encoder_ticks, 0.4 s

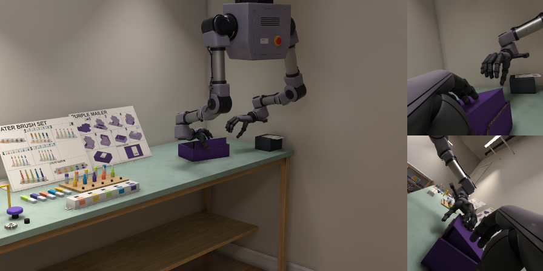R joints -6 18 83 92 -82 -100, 329 -168 115, 7 58 -81, 10 81 58, 46, tips 15 16 125, 23 77 125, 5 77 125, -14 78 122, -35 79 110. L joints -11 1 85 79 -69 -70, 304 37 92, -11 -68 -72, -63 61 -48, 79, tips 15 0 125, 25 -93 126, 5 -95 125, -15 -98 121, -38 -93 108. Torso joints 751. Base. Camera -1883 1851 693, 76 -62 -19, -63 -78 0
1983,2251,2995,3095,1119,907,46,15,16,125,23,77,125,5,77,125,-14,78,122,-35,79,110,1918,2055,3016,2943,1262,1246,79,15,0,125,25,-93,126,5,-95,125,-15,-98,121,-38,-93,108,751,0,0,2048

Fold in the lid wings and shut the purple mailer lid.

1982,2251,2994,3099,1118,906,46,15,15,125,23,77,125,5,77,125,-14,78,121,-35,79,110,1938,2058,2938,2965,1271,1188,79,15,0,125,24,-94,126,5,-94,126,-15,-94,122,-38,-93,107,751,0,0,2048
